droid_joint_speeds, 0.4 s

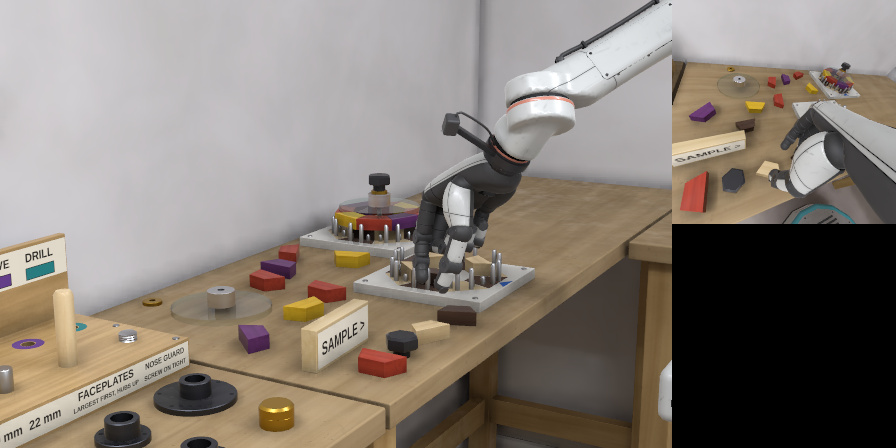R joints -48 -3 121 -58 60 99, 479 307 95, 12 28 -95, 79 -61 -8, 25, tips 21 34 177, 21 99 178, 9 61 105, -14 57 94, -30 55 85. Torso joints 398. Base. Camera -173 1608 503, 52 -83 -22, -85 -53 -1

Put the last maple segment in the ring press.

[-0.01, 0.11, 0.11, -0.06, -0.21, 0.29, 0.82, 0.000, 0.000, 0.000, 0.000, 0.000, 0.000, 0.000, 0.000, 0.000, 0.000, 0.000, 0.000, 0.000, 0.000, 0.000, 0.000, 0.000, 0.000, 0.000]
